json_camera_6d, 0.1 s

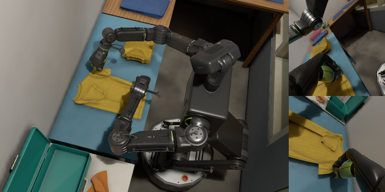R -248 -156 1637, -8 39 92, -58 73 -36, 0, tips 15 40 125, 21 50 126, 7 51 126, -12 47 122, -28 49 109. L 4 -43 1624, -5 36 93, -24 90 -37, 0, tips 14 -41 124, 22 -48 125, 4 -51 126, -12 -47 122, -28 -49 109. Base. Camera 2234, 7 -46 -89
{"right": {"position": [-0.248, -0.156, 1.637], "rotation": [0.809, 0.563, -0.170, -0.583, 0.727, -0.363], "gripper": 0.000, "thumb": [0.015, 0.040, 0.125], "index": [0.021, 0.050, 0.126], "middle": [0.007, 0.051, 0.126], "ring": [-0.012, 0.047, 0.122], "little": [-0.028, 0.049, 0.109]}, "left": {"position": [0.004, -0.043, 1.624], "rotation": [0.970, 0.238, -0.040, -0.236, 0.900, -0.366], "gripper": 0.000, "thumb": [0.014, -0.041, 0.124], "index": [0.022, -0.048, 0.125], "middle": [0.004, -0.051, 0.126], "ring": [-0.012, -0.047, 0.122], "little": [-0.028, -0.049, 0.109]}, "base": [0.000, 0.000, 0.000]}

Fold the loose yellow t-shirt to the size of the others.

{"right": {"position": [-0.250, -0.148, 1.621], "rotation": [0.846, 0.521, -0.116, -0.526, 0.775, -0.350], "gripper": 0.000, "thumb": [0.019, 0.075, 0.106], "index": [0.019, 0.030, 0.116], "middle": [0.005, 0.040, 0.120], "ring": [-0.012, 0.047, 0.122], "little": [-0.028, 0.050, 0.109]}, "left": {"position": [0.003, -0.041, 1.619], "rotation": [0.971, 0.237, -0.043, -0.237, 0.911, -0.336], "gripper": 0.000, "thumb": [0.020, -0.074, 0.107], "index": [0.019, -0.030, 0.116], "middle": [0.005, -0.041, 0.121], "ring": [-0.012, -0.047, 0.122], "little": [-0.028, -0.049, 0.109]}, "base": [0.000, 0.000, 0.000]}
